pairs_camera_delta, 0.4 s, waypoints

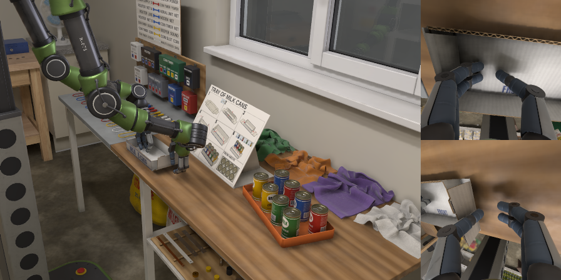R -133 100 1704, -22 72 66, 52 66 -55, 24, tips 0 -21 145, 12 20 147, -12 20 147. L -278 35 1904, -3 89 45, 57 38 -73, 20, tips 0 17 142, 12 -20 145, -12 -21 145. Base. Camera 1638, 1 -91 -41

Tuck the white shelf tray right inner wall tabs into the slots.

R: position x=-16 y=-10 z=+23 rotation rx=+2.3 ry=-0.6 rz=+1.5 grip=+1 thumb thumb_x=+0 thumb_y=+0 thumb_z=+1 index index_x=+0 index_y=+1 index_z=+0 middle middle_x=+0 middle_y=+0 middle_z=-1 | L: position x=-7 y=+17 z=+5 rotation rx=-0.3 ry=-0.3 rz=+0.7 grip=+2 thumb thumb_x=+0 thumb_y=+3 thumb_z=+2 index index_x=+0 index_y=+0 index_z=+1 middle middle_x=+0 middle_y=+0 middle_z=+1 | base forward=+0 left=+0 turn_left=+0.0
